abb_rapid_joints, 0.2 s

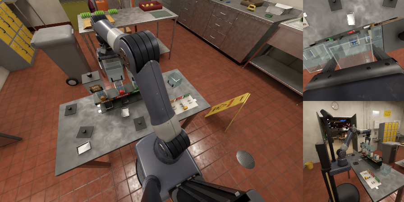R joints -12 41 48 5 95 12, 583 134 338, -9 7 -99, -1 100 7, 100. Torso joints 558. Base. Head -24 56. Camera 7 126 751, 51 -22 -83, -40 -92 0
MoveAbsJ [-12.4,41.1,48.4,4.8,94.5,11.9], vmax, fine, tool0;
g_MoveTo 99.9;
Set_torso [557.8];
Set_base [0.0,0.0,0.0];
Set_head [-23.5,56.2];

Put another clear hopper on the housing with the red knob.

MoveAbsJ [-12.5,40.9,49.5,4.8,93.4,11.7], vmax, fine, tool0;
g_MoveTo 95.9;
